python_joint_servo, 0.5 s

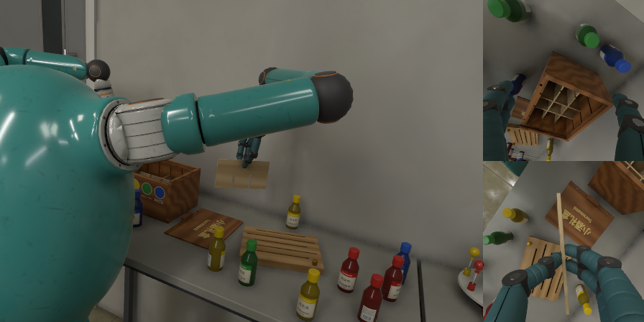R joints 101 83 -81 107 117 -84 4, 416 -264 252, -8 18 -98, 77 64 6, 0, tips 0 -8 145, 12 7 147, -12 8 146. L joints 84 81 -65 121 -79 73 84, 411 201 209, 10 -25 -96, 91 42 -1, 126, tips 0 75 145, 12 -74 147, -12 -74 147. Torso joints 477. Base. Camera -456 -618 541, 88 37 -29, 42 -90 12
right.servo_j([1.771, 1.457, -1.418, 1.872, 2.037, -1.466, 0.073])
right.gripper.move(0.000)
right.move_thumb(0.000, -0.008, 0.145)
right.move_index(0.012, 0.007, 0.147)
right.move_middle(-0.012, 0.008, 0.146)
left.servo_j([1.471, 1.408, -1.133, 2.113, -1.375, 1.277, 1.470])
left.gripper.move(0.126)
left.move_thumb(0.000, 0.075, 0.145)
left.move_index(0.012, -0.074, 0.147)
left.move_middle(-0.012, -0.074, 0.147)
torso.move(0.477)
base.move(0.000, 0.000, 0.000)

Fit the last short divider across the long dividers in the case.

right.servo_j([1.823, 1.079, -1.377, 1.726, 2.039, -1.500, 0.031])
right.move_thumb(0.000, 0.009, 0.137)
right.move_index(0.012, -0.006, 0.140)
right.move_middle(-0.012, -0.004, 0.141)
left.servo_j([1.474, 1.411, -1.130, 2.116, -1.373, 1.277, 1.471])
